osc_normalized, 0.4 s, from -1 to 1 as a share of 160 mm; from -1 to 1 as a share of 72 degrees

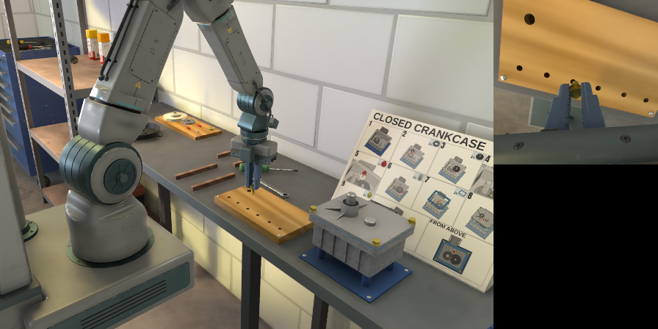R 465 30 91, 0 0 -100, 32 -95 0, 11. Base. Camera -214 -694 582, 61 68 -40, 75 -66 2

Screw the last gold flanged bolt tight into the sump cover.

[0.138, -0.364, 0.182, 0.001, 0.001, 0.442, 0.86, 0.000, 0.000, 0.000]
